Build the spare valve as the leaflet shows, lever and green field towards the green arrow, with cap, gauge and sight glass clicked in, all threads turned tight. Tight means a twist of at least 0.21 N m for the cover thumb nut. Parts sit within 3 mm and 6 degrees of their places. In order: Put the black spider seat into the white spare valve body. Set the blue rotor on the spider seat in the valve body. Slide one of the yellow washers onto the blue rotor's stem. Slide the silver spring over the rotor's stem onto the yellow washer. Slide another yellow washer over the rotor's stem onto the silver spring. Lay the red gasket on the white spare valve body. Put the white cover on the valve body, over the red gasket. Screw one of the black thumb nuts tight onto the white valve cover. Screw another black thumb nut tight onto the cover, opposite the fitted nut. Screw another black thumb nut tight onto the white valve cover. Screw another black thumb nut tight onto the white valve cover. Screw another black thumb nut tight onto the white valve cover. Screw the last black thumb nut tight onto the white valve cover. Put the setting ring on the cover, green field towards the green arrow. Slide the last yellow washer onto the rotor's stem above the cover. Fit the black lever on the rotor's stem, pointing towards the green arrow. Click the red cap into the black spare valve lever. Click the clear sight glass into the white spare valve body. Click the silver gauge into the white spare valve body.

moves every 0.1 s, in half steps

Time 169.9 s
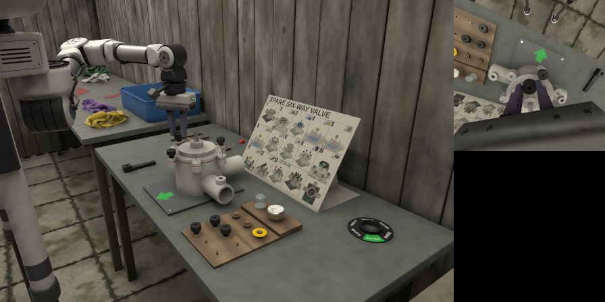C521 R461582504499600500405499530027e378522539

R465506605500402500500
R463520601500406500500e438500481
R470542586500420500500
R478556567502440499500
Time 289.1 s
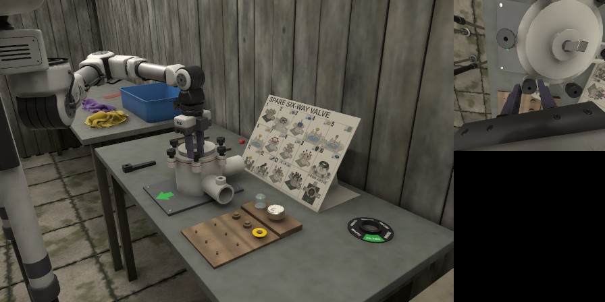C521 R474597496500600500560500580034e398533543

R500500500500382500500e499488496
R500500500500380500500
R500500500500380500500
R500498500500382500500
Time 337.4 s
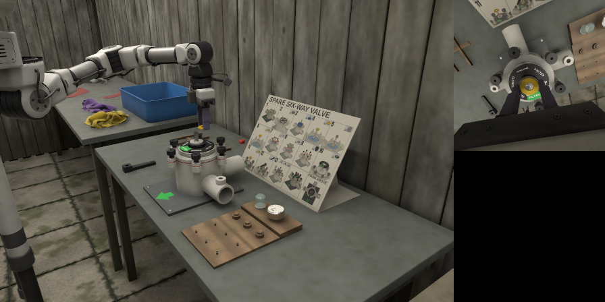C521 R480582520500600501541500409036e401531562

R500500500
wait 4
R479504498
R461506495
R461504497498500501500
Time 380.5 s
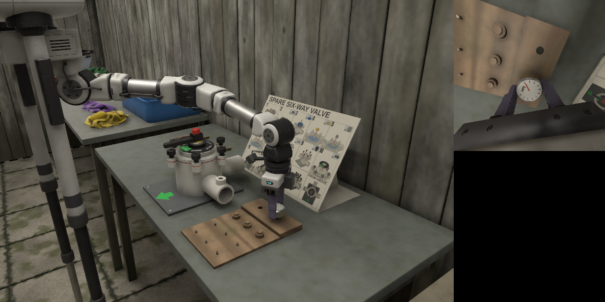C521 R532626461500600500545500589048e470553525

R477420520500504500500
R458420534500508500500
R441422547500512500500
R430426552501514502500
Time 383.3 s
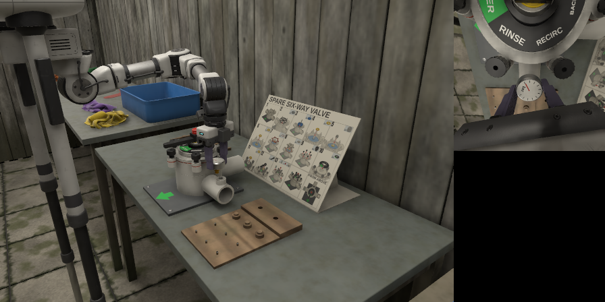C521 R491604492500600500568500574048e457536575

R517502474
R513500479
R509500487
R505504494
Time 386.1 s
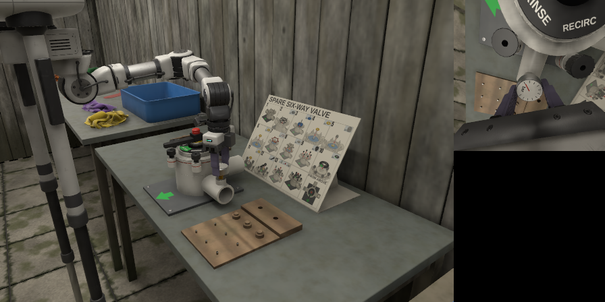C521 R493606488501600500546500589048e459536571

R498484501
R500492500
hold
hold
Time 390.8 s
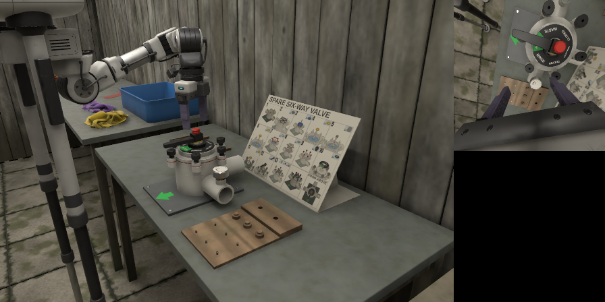C521 R475570495500600500545500589080e449519580

hold
hold
R502502499
hold
hold
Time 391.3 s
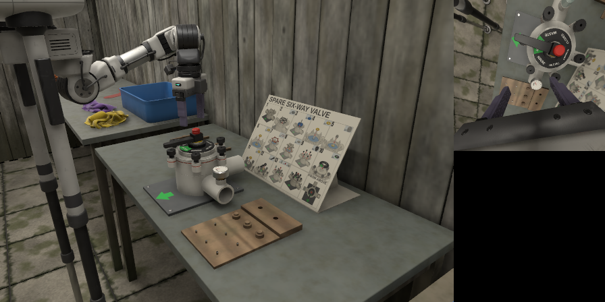C521 R474569495500600500545500589080e448518580

hold
R472494475
R443488450
R426484435
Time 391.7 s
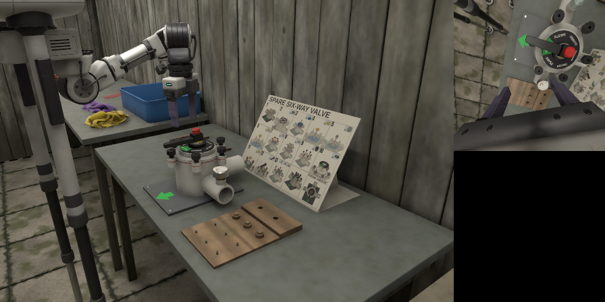C521 R467568488500600500545500589080e449515577

R428486436e523482451
R429486438e536508445
R432486441e535510443
R454490458e521500458
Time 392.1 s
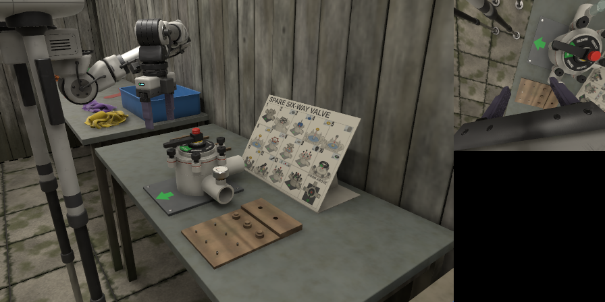C521 R453565476500600500545500589080e455514567

R477494480e508494479
hold
R498500499
hold
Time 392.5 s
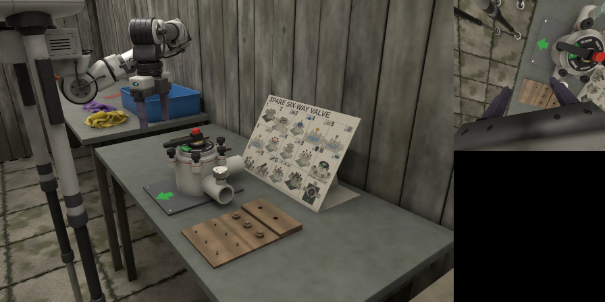C521 R452565474500600500545500589080e456514564

hold
hold
hold
hold
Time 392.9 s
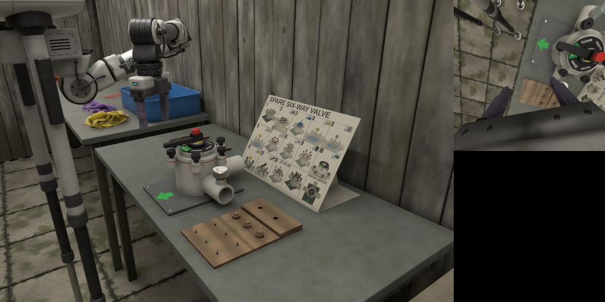C521 R451565474500600500545500589080e456514564

hold
hold
hold
hold
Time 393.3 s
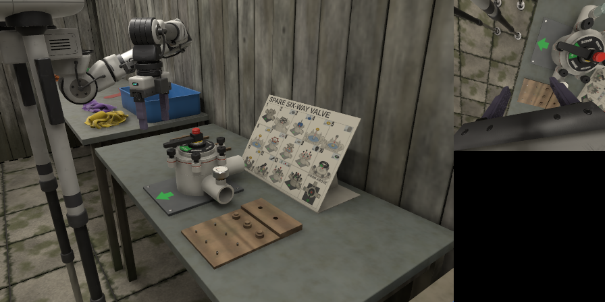C521 R451565474500600500545500589080e456514564

done
